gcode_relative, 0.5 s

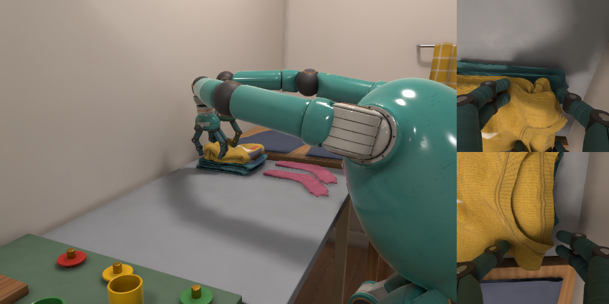R 699 -149 66, 4 0 -100, 98 18 3, 64, tips 0 -41 146, 12 40 147, -12 40 147. L 657 -11 64, 0 -17 -99, 99 16 -2, 63, tips 0 41 146, 12 -39 147, -12 -39 147. Base. Camera -163 1045 425, 56 -79 -26, -82 -58 -1

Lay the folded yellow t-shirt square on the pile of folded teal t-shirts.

T1 G91 G1 X-0.4 Y-0.3 Z7.8 A0.0 B-0.2 C0.0 S67.5
T2 G91 G1 X0.0 Y0.0 Z7.9 A0.0 B0.0 C0.0 S67.8
